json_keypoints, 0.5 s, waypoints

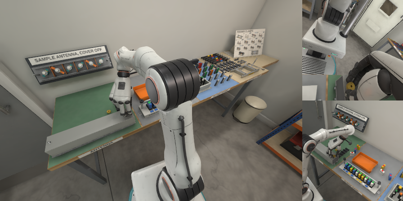R 461 118 105, -1 0 -100, -91 41 1, 18, tips 20 48 177, 34 85 178, 9 89 178, -14 61 79, -31 59 72. Base. Camera 18 131 611, 67 -23 -71, -32 -95 0
{"arm": {"points": [463.2, 118.1, 224.8, 478.8, 110.7, 104.6, 444.2, 126.1, 105.1], "thumb": [20.4, 47.8, 176.8], "index": [34.4, 85.4, 178.3], "middle": [8.8, 88.6, 177.6], "ring": [-14.5, 60.7, 79.2], "little": [-31.2, 59.3, 72.1]}, "base": [0.0, 0.0, 0.000]}

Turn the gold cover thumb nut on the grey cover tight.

{"arm": {"points": [462.9, 118.0, 225.7, 486.0, 107.4, 105.4, 436.5, 129.4, 106.1], "thumb": [20.9, 39.5, 176.9], "index": [33.4, 93.7, 178.4], "middle": [9.1, 95.7, 177.7], "ring": [-14.5, 57.7, 88.2], "little": [-30.2, 56.3, 80.1]}, "base": [-0.1, -0.1, 0.000]}
